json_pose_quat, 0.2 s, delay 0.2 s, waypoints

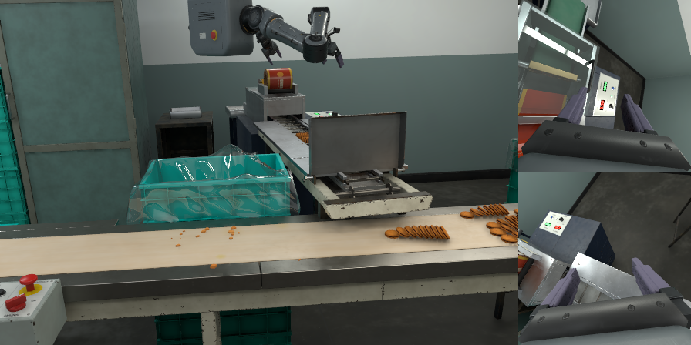R 407 -350 1337, 66 14 -74, 6 -99 -14, 94. L 689 353 1324, 69 20 -70, 70 -42 57, 62. Base. Camera -1377 -1807 1472, 63 72 -29, 75 -67 -3
{"right": {"position": [0.407, -0.350, 1.337], "rotation": [0.075, -0.933, -0.002, -0.352], "gripper": 0.094}, "left": {"position": [0.689, 0.353, 1.324], "rotation": [0.122, 0.759, 0.523, 0.369], "gripper": 0.062}, "base": [0.000, 0.000, 0.000]}

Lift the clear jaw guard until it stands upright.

{"left": {"position": [0.730, 0.369, 1.234], "rotation": [0.084, 0.774, 0.518, 0.355], "gripper": 0.039}}
